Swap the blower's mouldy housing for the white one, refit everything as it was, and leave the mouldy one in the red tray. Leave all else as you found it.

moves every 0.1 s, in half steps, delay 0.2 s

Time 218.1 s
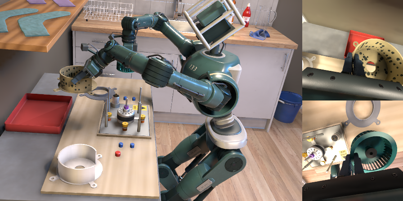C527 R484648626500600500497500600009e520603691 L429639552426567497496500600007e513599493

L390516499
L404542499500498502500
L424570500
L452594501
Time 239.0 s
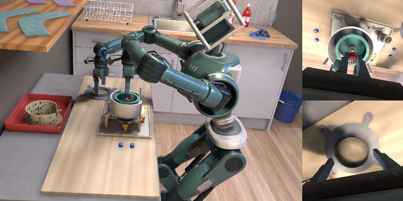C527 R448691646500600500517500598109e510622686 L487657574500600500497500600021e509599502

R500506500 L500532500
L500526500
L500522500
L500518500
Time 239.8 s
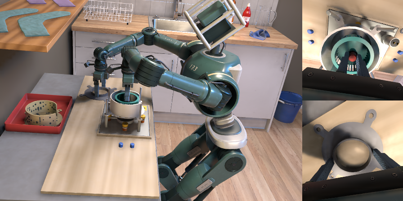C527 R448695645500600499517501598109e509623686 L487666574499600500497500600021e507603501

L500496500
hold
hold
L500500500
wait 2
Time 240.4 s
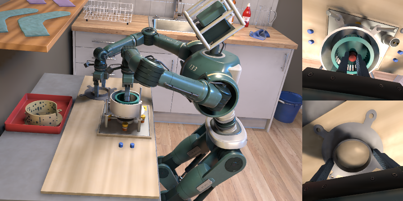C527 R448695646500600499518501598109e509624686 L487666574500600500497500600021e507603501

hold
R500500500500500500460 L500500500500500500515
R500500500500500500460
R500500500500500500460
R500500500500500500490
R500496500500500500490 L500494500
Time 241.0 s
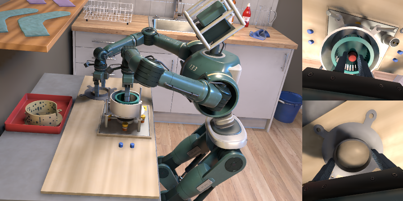C527 R448695645500600499518501598100e509623686 L487666574500600501497499600036e507603501

R500484500500500500490 L500478500
R500462496 L500462488500502500496
R504434488500498500500 L499454458500506500500
R511412478 L496456428500508500500
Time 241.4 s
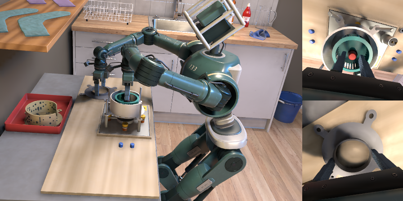C527 R448693646500600500518500598100e510623687 L487663573500600501498499600036e507602501

R515400472 L497462408500512500500
R517394468500498498500 L497476398500514500500e546506421
R517394466 L495500394498514500500e548516421
R521402457500496500500 L495530400498512498500e544530427
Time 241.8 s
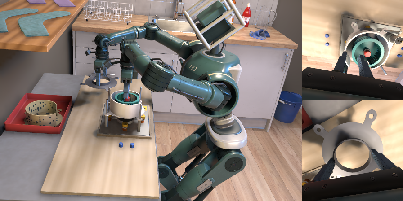C527 R451671640500600500516500599100e511614686 L487654555499600501506499600032e516602485

R532420439500494500500 L496562416500510498500
R542444421500494500500e495462470 L498582432500508500500
R549470409500492500500e491468466 L500596444498506500500
R553490403500492500500e487478462 L499598454498506500500
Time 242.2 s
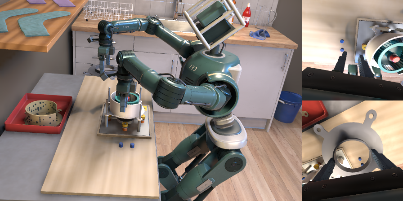C527 R457655630500600500513500599100e511607683 L486663537500600501513499599032e523607474

R553498401498492500500e483484458 L499592462500506500500
R553500401498492498500e481484451 L499578470
R555498401498492498500 L499554482500502502500
R555500401500492500500 L500532492
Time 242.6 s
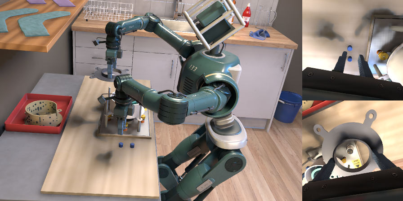C527 R468652609500600500507500600100e509601675 L485683528500600500518500598032e527617467

R555500401500492500500 L500514498
R553498403498492500500
R549498409498492500500e492486432
R542500425500494500500e496486438
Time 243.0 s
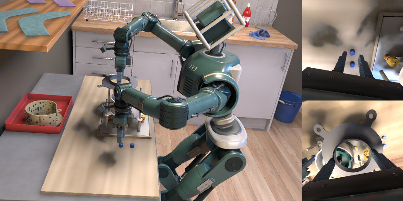C527 R480652588500600500501500600100e505598661 L485689526500600500518500598032e528621465

R530500447500496500500e497492456 L500498500
R517500468e499496476
R506500488498498500500
hold
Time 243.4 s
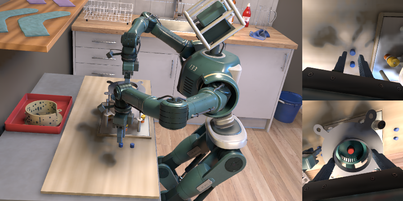C527 R489653573500600500497500600100e503596647 L485689526500600500518500598032e528621465

hold
hold
R500516500
R500530500
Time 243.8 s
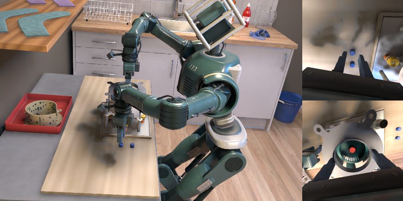C527 R489653573500600500497500600100e503596647 L485689526500600500518500598032e528621465

R500532500
R500526500
R500522500
R500518500
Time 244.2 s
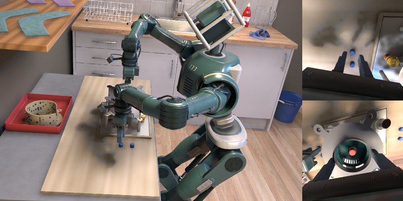C527 R489659573500600500497500600100e502598647 L485689526500600500518500598032e528621465

hold
R500502500
hold
hold
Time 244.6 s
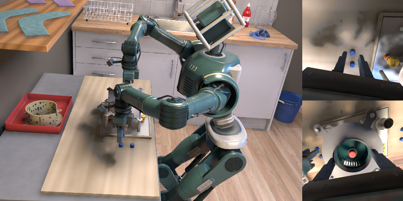C527 R489661573500600500497500600100e501599647 L485689526500600500518500598032e528621465

R500502500500500500510
hold
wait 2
R500490500
R500476500
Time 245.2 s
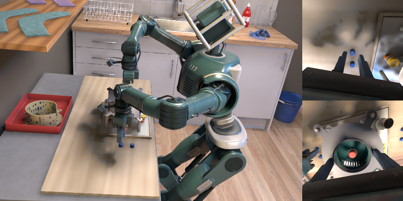C527 R489661573500600500497500600110e501599647 L485689526500600500518500598032e528621465

R502464512500498500460
R503462536500496500460
R506470564500494500460
R510486586500492500460e522494585
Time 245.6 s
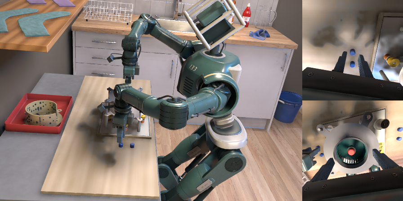C527 R489655576500600500495500600097e503597651 L485689526500600500518500598032e528621465

R511496600500490500460e529500595
R513500604500490498460e533510597
R513502604500490498461e537518595
R511502602502490500500e543518591
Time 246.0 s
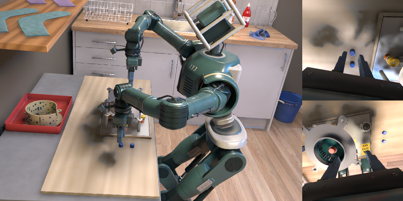C527 R491653597500600499488501599061e509597670 L485689526500600500518500598032e528621465

R511510602502490500500
R511524598502490498500
R510548586502492498500
R508570568502494500500
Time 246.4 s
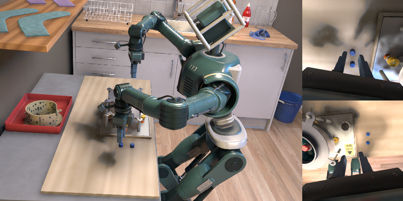C527 R493655618500600500481500598031e519604690 L485689526500600500518500598032e528621465

R507586548500496500500e525544541
R505596536500496500500e517540528
R505594528
R505586522500498500500
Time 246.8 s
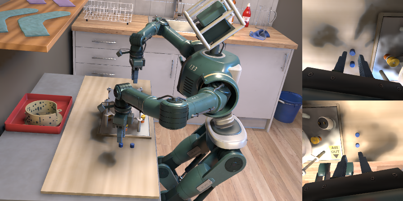C527 R495673630500600500477500597031e525613699 L485689526500600500518500598032e528621465

R504568516
R502546510
R500524504
hold
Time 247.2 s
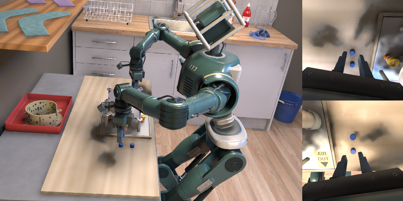C527 R495688634500600500476500597031e526620702 L485689526500600500518500598032e528621465

hold
R500500500
hold
R500508500 L500508500
R500522500 L500522500
R500532500502498500500 L502534500500500498500
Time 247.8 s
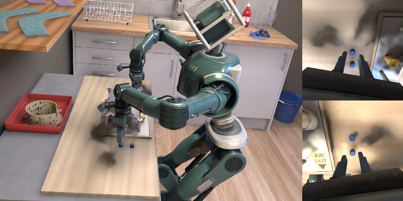C527 R495689634500600500476500597031e525621702 L485689526499600500518500598032e528621465

R500534500 L502536500
R500528500 L500528500
L500512500
hold
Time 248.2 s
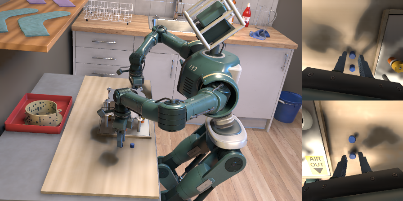C527 R495696634500600501476499597031e524624701 L486696526501600500518500598032e526624466

hold
R500500500500500500468 L500500500500500500468
hold
hold
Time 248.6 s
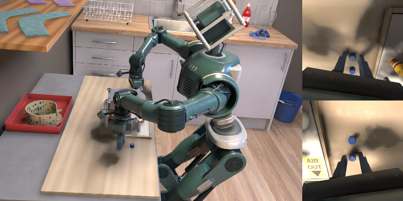C527 R495696634500600501476499597031e524624701 L486697526500600500518500598032e526624466

hold
hold
hold
R500492500 L500494500
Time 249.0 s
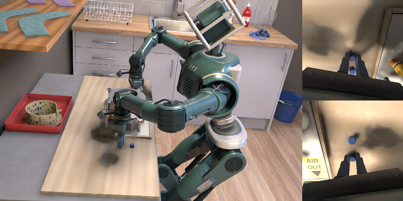C527 R495696634500600501476499597017e524624701 L486697526500600500518500598017e526624466

R500478500 L500482500
R500456490e498476494 L498462502
R503434474e490462486 L494438508
R507416458e483456476 L490420516
R510406446e477452467 L487408522
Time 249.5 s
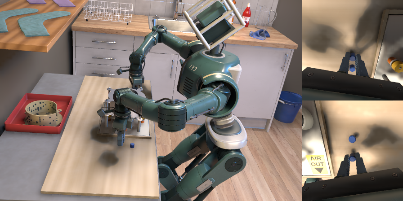C527 R495690632500600501476499597017e523619700 L485691526500600500518500598017e527621466

R510404442e475448461 L485400524
R510402440e477446457 L485398524
R512406434e475446449 L481402529
R514416426e474446439 L475410541
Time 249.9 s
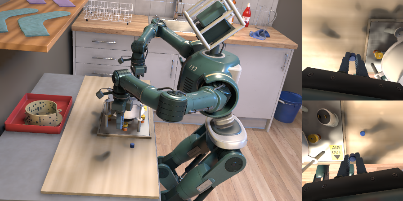C527 R497670621500600501475499597017e518608692 L483671531500600500518500598016e525613470

R516434418e472450431 L466430557
R516458412498502500500e470460423 L458456573
R514480420e474472431 L452478581
R510494444 L454494579
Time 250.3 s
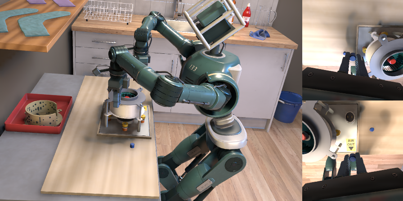C527 R501653605500600501476499597017e512597677 L477653541501600500518500598017e517605482

R507500470 L464500563
L475502541
L485502522
R500500500
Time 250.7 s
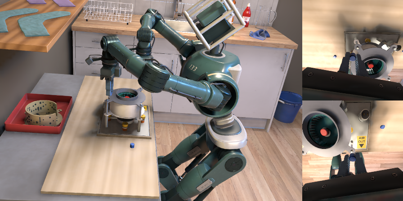C527 R503652595500600500476500597017e510595670 L468651556501600500518500598017e509603495

L500500502
hold
hold
R500508500 L500508500
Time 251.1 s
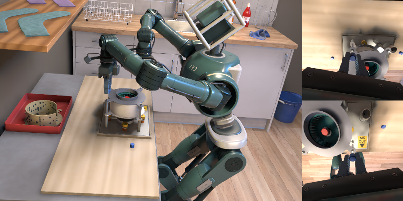C527 R503652594500600500476500597017e510595670 L467652558501600500518500598017e509604496

R500516500 L500516498e502500496
R500526500 L500526498
R500532500 L498532500
R500534500 L500534500
R502532500 L500530500
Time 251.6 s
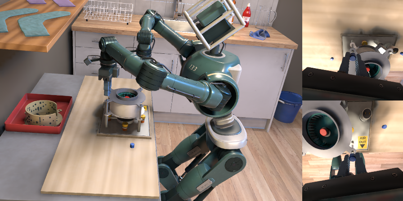C527 R503656594500600500476500597017e508598670 L467656558501600500518500598017e509605496

R502528500 L500528500
R500524500 L500526500
R502520500 L500520500500500500500
hold
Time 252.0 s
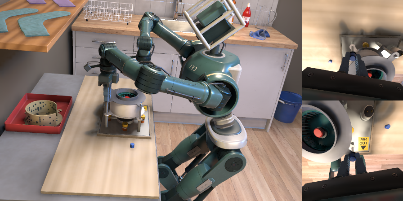C527 R503661594499600500476500597017e507600670 L467661558500600500518500598017e508607495

R502512500 L500514500
R500506500 L500508500
R500500500 L500502500
R500494500 L500496500
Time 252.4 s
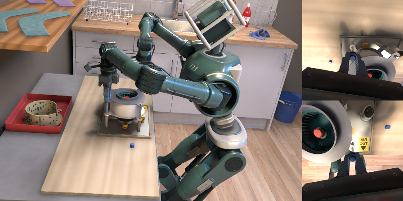C527 R503661594499600500476500597017e507600670 L467661558500600500518500598017e508607495

R500492500e504490498
L500494500
hold
hold
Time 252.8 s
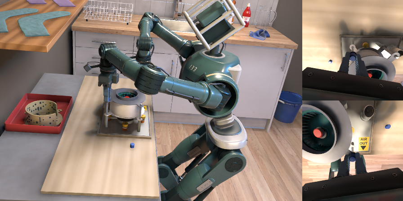C527 R503661594500600500476500597017e508599669 L467661558500600500518500598017e508607495

R500500500 L500500500
hold
hold
hold
hold
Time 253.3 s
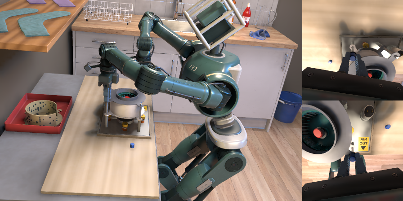C527 R503661594500600500476500597017e507599669 L467661558500600500518500598017e508607495

hold
hold
hold
R500500500500500500515 L500500500500500500515
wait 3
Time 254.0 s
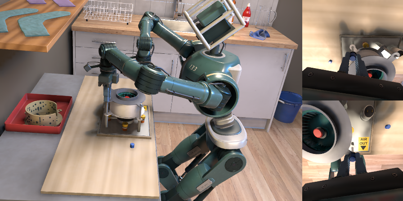C527 R503661594500600500476500597021e507599669 L467661558500600500518500598021e508607495

R500496500 L500496500
R500480500 L500480500
R498464506 L504466496
R487460528 L525464477
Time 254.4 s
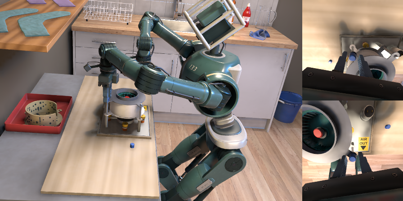C527 R503660594500600500476500597032e508598670 L467660558500600500518500598032e508606495

R474470553 L545472453
R462484575 L560484434
R456500587e532524569 L572498426
R453520593e534530567 L576508422
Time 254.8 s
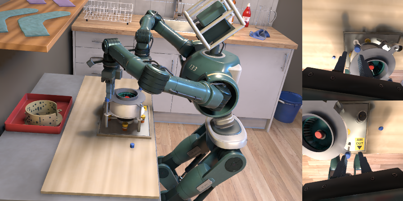C527 R499653602500600500476500597032e512600679 L473653551500600500518500598032e515604485

R457538589e530536557 L574522422
R464560573 L564548434
R470580559 L549576447e547536447
R477594547 L535596465
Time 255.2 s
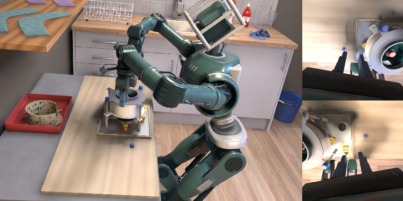C527 R490658621500600500476500597032e519607692 L489656535499600501518500598032e528609468

R483596538 L523604479
R485590532 L516600484
R489578526 L512588488
R494556516e502518506 L508562492
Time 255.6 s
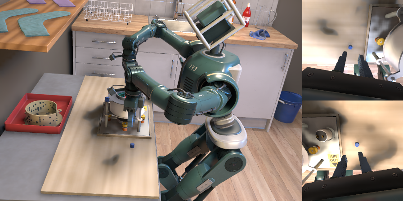C527 R485678631500600500476500597032e521618697 L496677528500600500518500598032e533618462

R496534508500498500500 L504538496
R498516502 L500516498
hold
L500500500
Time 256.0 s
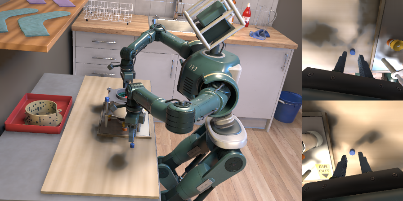C527 R483689634500600500475500597032e521621698 L497689526500600500518500598032e533623461

hold
R500502500 L500502500
R500514500 L500516500
R500528500502502500500 L502530500e496504502
R500536498 L502534502500500502500
